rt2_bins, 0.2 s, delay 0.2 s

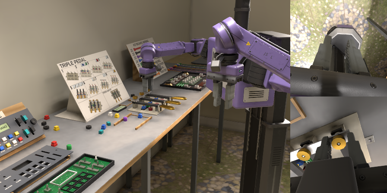R 358 -433 67, 0 0 -100, -77 -64 0, 33. L 309 441 264, 0 0 -100, 61 -79 0, 27. Base. Camera 736 1379 597, -19 -94 -30, -98 20 0

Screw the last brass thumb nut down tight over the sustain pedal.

0 128 128 128 128 128 130 166 128 128 128 128 128 128 181 128 128 128
